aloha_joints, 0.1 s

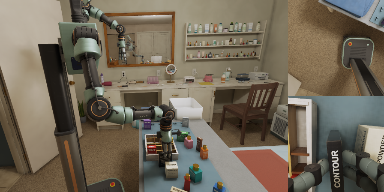R joints -5 28 88 28 -83 102, 384 -408 89, 0 0 -100, -23 -97 0, 14, tips 0 -16 146, 12 15 147, -12 16 147. L joints -3 145 128 -44 56 -65, 374 322 542, 0 0 -100, 0 -100 0, 126, tips 0 75 145, 12 -74 147, -12 -74 147. Torso joints 922. Base. Camera 35 -1016 633, 35 89 -30, 93 -37 -3
[-0.061, 2.530, 2.242, -0.759, 0.981, -1.128, 1.00, 0.000, 0.075, 0.145, 0.012, -0.074, 0.147, -0.012, -0.074, 0.147, -0.093, 0.489, 1.536, 0.487, -1.448, 1.783, 0.11, 0.000, -0.016, 0.146, 0.012, 0.015, 0.147, -0.012, 0.016, 0.147, 0.922, 0.000, 0.000, 0.000]

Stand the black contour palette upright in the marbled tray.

[-0.061, 2.530, 2.242, -0.759, 0.981, -1.128, 1.00, 0.000, 0.075, 0.145, 0.012, -0.074, 0.147, -0.012, -0.074, 0.147, -0.092, 0.496, 1.536, 0.503, -1.449, 1.782, 0.00, 0.000, -0.007, 0.142, 0.012, 0.008, 0.144, -0.012, 0.011, 0.145, 0.922, 0.000, 0.000, 0.000]
